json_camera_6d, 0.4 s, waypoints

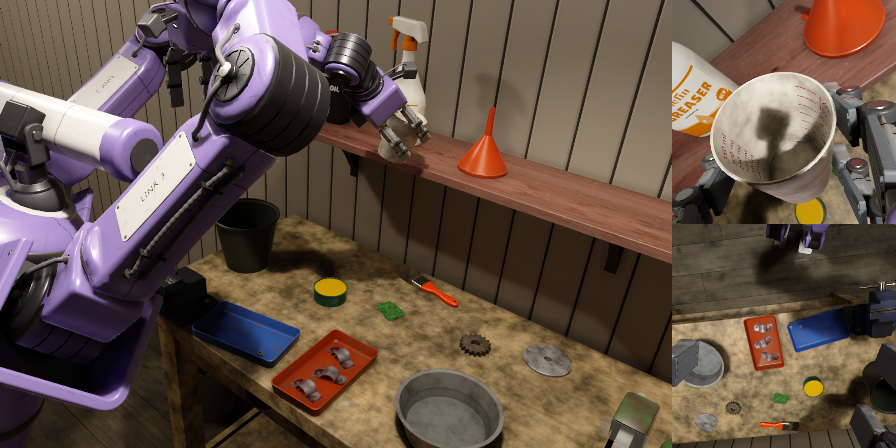R -190 -160 889, -4 88 48, -52 -43 74, 128. L 133 -186 1204, 46 38 80, 49 65 -58, 71. Camera 881, 4 -88 -48
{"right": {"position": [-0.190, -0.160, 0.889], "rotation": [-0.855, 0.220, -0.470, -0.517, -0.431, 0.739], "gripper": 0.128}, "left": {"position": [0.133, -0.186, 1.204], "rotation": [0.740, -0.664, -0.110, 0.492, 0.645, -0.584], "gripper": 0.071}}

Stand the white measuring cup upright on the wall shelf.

{"right": {"position": [-0.190, -0.160, 0.889], "rotation": [-0.855, 0.220, -0.470, -0.517, -0.431, 0.739], "gripper": 0.128}, "left": {"position": [0.199, -0.197, 1.240], "rotation": [0.522, -0.845, -0.112, 0.616, 0.465, -0.636], "gripper": 0.066}}
